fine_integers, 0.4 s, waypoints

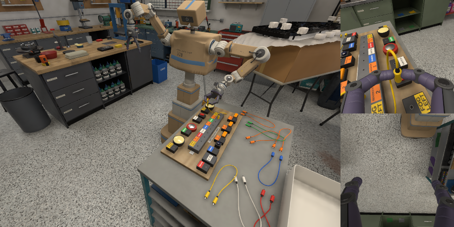R 429 -290 1223, 2 0 -100, 0 100 0, 126, tips 0 -74 146, 0 74 147. L 386 392 961, 86 -17 -48, -24 -97 -8, 8, tips 0 13 129, 0 -11 130. Base. Camera 1253 746 1551, -63 -50 -60, -62 78 0
42874,-28967,122299,14,31179,-34,12610,0,-7440,14612,0,7366,14673,38567,39196,96140,26267,-3843,15741,765,0,1310,12938,0,-1114,12987,0,0,0

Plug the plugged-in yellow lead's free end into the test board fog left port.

43037,-29110,122138,20,31201,-24,12610,0,-7436,14613,0,7361,14675,38956,38411,91916,25865,-2967,15653,0,0,-588,11639,0,1722,10683,2,-4,0
